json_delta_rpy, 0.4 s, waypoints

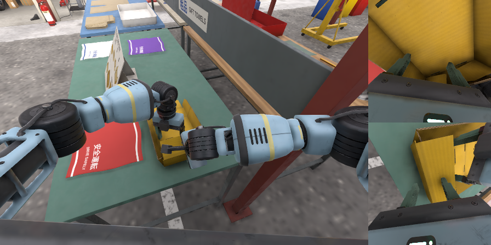R 465 8 878, 45 19 -87, 81 33 49, 57. L 545 77 842, -18 -7 -98, -29 -95 12, 92. Base. Camera 143 4 1395, 67 3 -75, 5 -100 0

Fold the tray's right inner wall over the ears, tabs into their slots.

{"right": {"position": {"x": 1.2, "y": -0.5, "z": -11.0}, "rotation": {"roll": -0.3, "pitch": 0.9, "yaw": -0.1}, "grip": 0.51}, "left": {"position": {"x": 2.7, "y": 1.0, "z": -1.7}, "rotation": {"roll": -0.1, "pitch": -0.1, "yaw": -0.2}}, "base": {"forward": 0.1, "left": 0.2, "turn_left": 0.0}}
